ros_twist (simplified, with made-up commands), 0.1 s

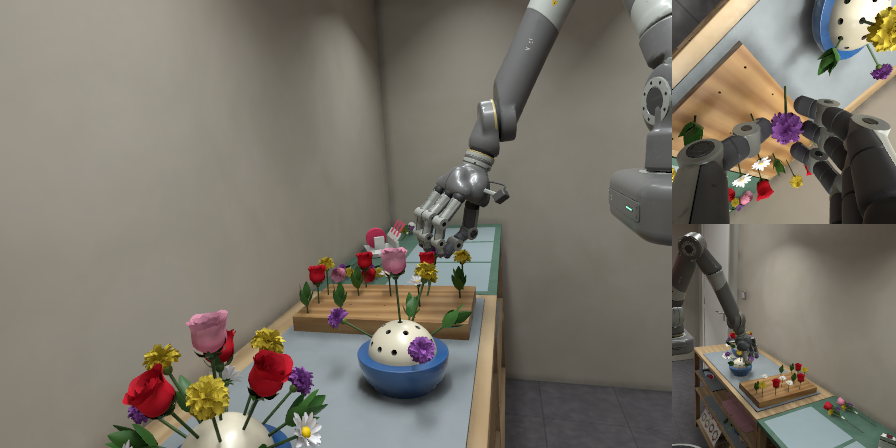R 463 -135 205, 43 18 -89, 56 71 42, 32, tips 0 -26 175, 30 19 176, 0 29 179, -30 20 176. Base. Camera 321 837 426, 35 -92 -16, -94 -34 -9

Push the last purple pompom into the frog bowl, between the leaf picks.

twist: {linear: {x: -0.029, y: -0.006, z: 0.010}, angular: {x: 0.18, y: -0.12, z: 0.08}}
gripper: {position: 0.017}
thumb: {thumb_x: 0.000, thumb_y: 0.000, thumb_z: 0.000}
index: {index_x: 0.000, index_y: 0.000, index_z: 0.000}
middle: {middle_x: 0.000, middle_y: 0.000, middle_z: 0.000}
ring: {ring_x: 0.000, ring_y: 0.000, ring_z: 0.000}
cmd_vel: {linear: {x: 0.000, y: 0.000}, angular: {z: 0.00}}
